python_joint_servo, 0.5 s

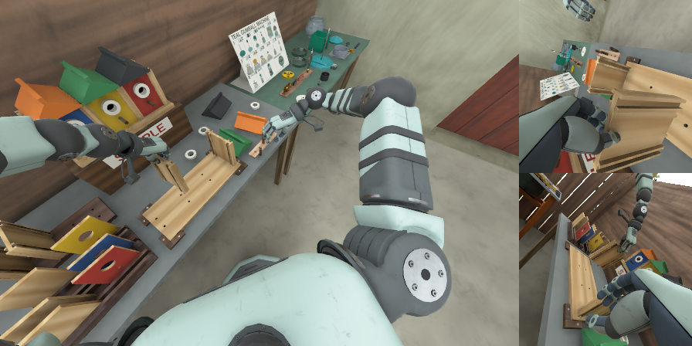R joints 112 33 1 64 -70 -51 -61, 523 -230 957, 1 34 -94, 3 94 34, 24, tips 13 21 104, 18 58 106, 3 58 105, -10 58 102. L joints 143 22 23 109 12 -9 -76, 538 159 997, 23 27 -93, -49 86 13, 4, tips 14 -35 104, 19 -52 106, 3 -50 105, -9 -32 49. Torso joints 726. Base. Camera 117 -25 1446, 49 -19 -85, -35 -94 0
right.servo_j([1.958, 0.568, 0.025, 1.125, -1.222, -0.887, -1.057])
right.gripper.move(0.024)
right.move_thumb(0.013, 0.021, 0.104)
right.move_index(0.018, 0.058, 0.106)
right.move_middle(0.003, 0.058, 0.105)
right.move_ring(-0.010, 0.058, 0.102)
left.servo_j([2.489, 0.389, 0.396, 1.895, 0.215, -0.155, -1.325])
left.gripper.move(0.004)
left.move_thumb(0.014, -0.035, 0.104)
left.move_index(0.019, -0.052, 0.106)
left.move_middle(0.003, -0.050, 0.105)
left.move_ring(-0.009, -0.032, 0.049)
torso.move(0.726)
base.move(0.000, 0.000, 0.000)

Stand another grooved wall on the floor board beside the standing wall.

right.servo_j([1.959, 0.567, 0.023, 1.126, -1.222, -0.885, -1.058])
right.move_thumb(0.013, 0.020, 0.105)
right.move_index(0.018, 0.058, 0.105)
right.move_middle(0.003, 0.057, 0.105)
left.servo_j([2.296, 0.230, 0.532, 1.836, 0.164, 0.119, -1.256])
left.gripper.move(0.000)
left.move_thumb(0.016, -0.058, 0.093)
left.move_index(0.018, -0.041, 0.102)
left.move_middle(0.004, -0.039, 0.099)
